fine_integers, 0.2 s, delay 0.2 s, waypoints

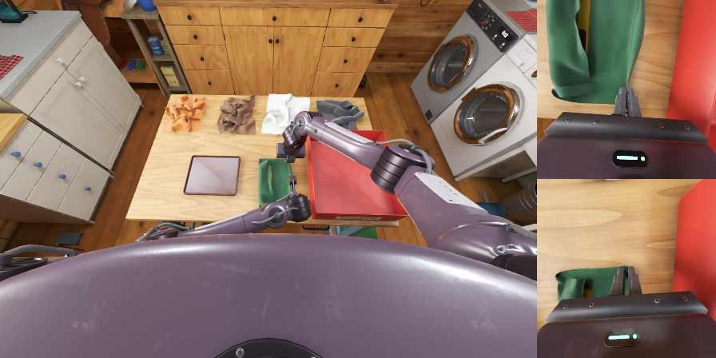R 580 -88 15, 21 0 -98, 0 -100 0, 6. L 363 -86 16, 34 0 -94, 0 -100 0, 2. Base. Head 0 63. Camera 118 -1 736, 45 0 -89, 0 -100 0
57981,-8794,1477,-31230,46,-3286,611,36311,-8585,1561,30897,-41,5466,197,0,0,0,-6,10995

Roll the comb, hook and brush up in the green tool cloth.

57981,-8294,2977,-31265,63,-3245,479,36312,-8085,3061,30954,-194,5346,292,0,-5,0,4,10993
